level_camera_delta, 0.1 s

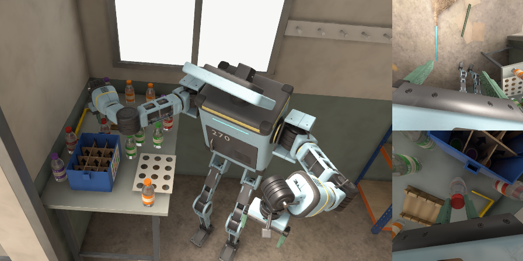R -412 1092 1272, 1 100 0, -78 1 -62, 30. L 266 879 523, 0 100 0, -85 0 52, 110. Base. Camera 1255, 5 66 75, 100 -7 0

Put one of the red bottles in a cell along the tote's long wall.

R500461500500500500492 L500500500 B500500500
